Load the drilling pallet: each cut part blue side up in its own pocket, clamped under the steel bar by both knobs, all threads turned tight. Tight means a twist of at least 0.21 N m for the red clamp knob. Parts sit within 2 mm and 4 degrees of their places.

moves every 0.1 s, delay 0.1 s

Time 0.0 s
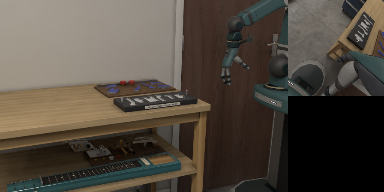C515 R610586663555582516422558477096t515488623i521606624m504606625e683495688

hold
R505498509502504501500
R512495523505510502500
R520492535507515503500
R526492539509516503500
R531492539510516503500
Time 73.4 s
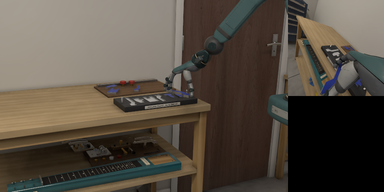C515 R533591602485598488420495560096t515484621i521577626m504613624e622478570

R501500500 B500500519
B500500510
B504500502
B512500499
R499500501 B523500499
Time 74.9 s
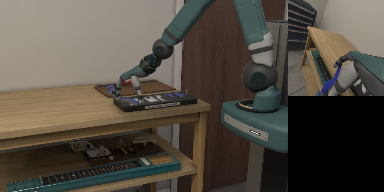C515 R477591574485598488419495558095t516484620i521577626m504613624e566478544

B559500498
B551500498
B541500498
B531500499
B520500500
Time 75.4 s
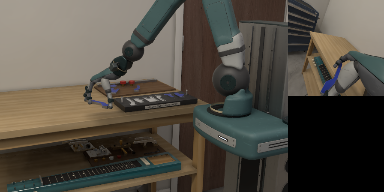C515 R454591564486598488419495558095t517484620i521577626m504613624e544478534

B510500500
Rt496509502m501478503 B502500493
B499500481
R501500500 B499500465
B500500450
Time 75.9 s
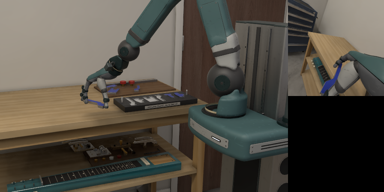C515 R454591570485598488422495562096t516484621i521577626m504613624e542478535

R501500500 B500500438
B500500430
R501499500 B500500426
B500500425
B500500427
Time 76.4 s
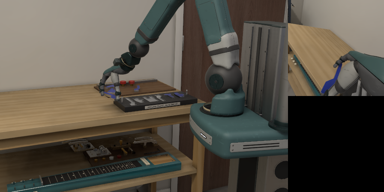C515 R470591602482598493442495581096t516484621i521577626m504613624e544478543

B500500434
R500500500500500500500 B500500443
B500500456
R500500500 B501500469
B501500485
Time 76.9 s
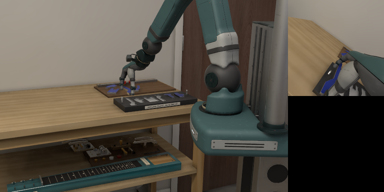C515 R483591618481598496456495590096t516484621i521577626m504613624e547478549

R499500500
hold
hold
hold
R504505506501501500500
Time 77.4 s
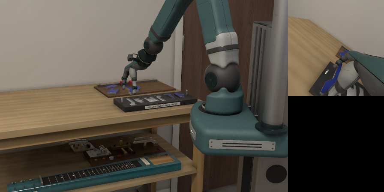C515 R483591618481598496456495590096t516484621i521577626m504613624e547478549

R508511511
R509518512501502499500
R508521510
R505520505
R503517502
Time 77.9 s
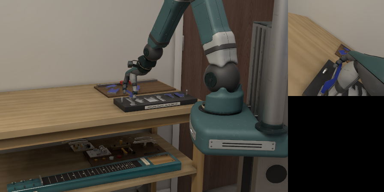C515 R483600624481598498458494591096t516484621i521577626m504613624e542481557

R501512500501500500500
R501508500
hold
R500501500
hold
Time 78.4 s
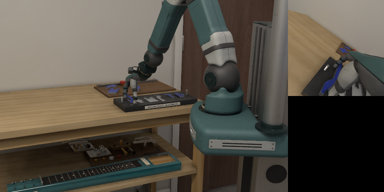C515 R483604624481598499458493591096t516484621i521577626m504613624e540483560

hold
R500500499
Rt497507501m501483503
Rt499502500m500494501
R500500500t500499499i500501500m500501499
Rt500497498i500504500m500503498
Rt500495498i500506500m500505497
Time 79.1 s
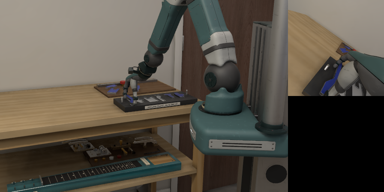C515 R484604624481598499458493591096t516483620i521577626m504615623e540483560

Rt501488493i500524499m500511490
Rt500486491i500536492m500508491
Rt498493495i500532490m500501496
Rt499502500i500519492m500496502
Rt499507504
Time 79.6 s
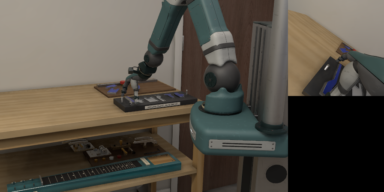C515 R484604624481598499458493591096t515469612i521614619m504622615e540483560

Ri500502499m500497502
hold
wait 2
R500499500
hold
hold
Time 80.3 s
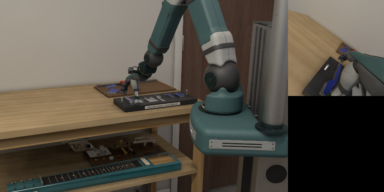C515 R484604624481598499458493591096t515475616i521618617m504619618e540483560

hold
R503502504500501500500
R505504507499502500500t500502501i500494504m500495504
R504504506t500511506i500488507m500489507
Rt500510506i500488507m500488507
Rt500501501i500488505m500487504
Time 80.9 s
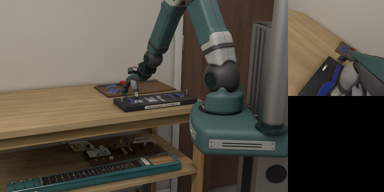C515 R484605626481598498460494591096t515478618i521608623m504610624e539483562

Rt500497498i500488503m500488502
Ri500490501m500501500
Ri500487500
Ri500489500
Rt500502501i500501500m500499500
